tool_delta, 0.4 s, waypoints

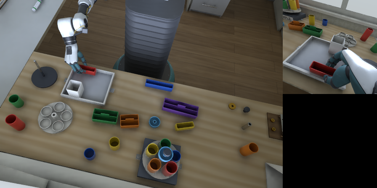R -227 933 636, 41 91 -10, -21 -1 -98, 24, tips 16 27 124, 24 66 125, 7 66 125, -10 43 56, -22 42 51. Base. Camera 1737, 7 88 47, 100 -8 0

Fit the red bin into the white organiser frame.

R496499505500500500485t502520494i499490497m499491497r500500500l500500500 B500500499
